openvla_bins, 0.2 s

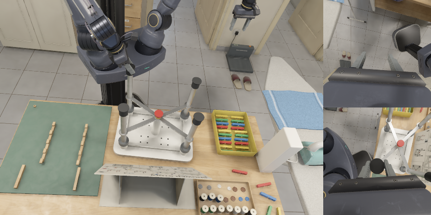R -133 -173 1000, 33 47 82, 25 79 -56, 39. L 415 -433 1258, -13 60 79, -98 3 -18, 65. Base. Camera 1061, 13 -60 -79

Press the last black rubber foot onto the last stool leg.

128 128 128 128 128 128 86 128 128 128 128 128 128 151 128 128 128
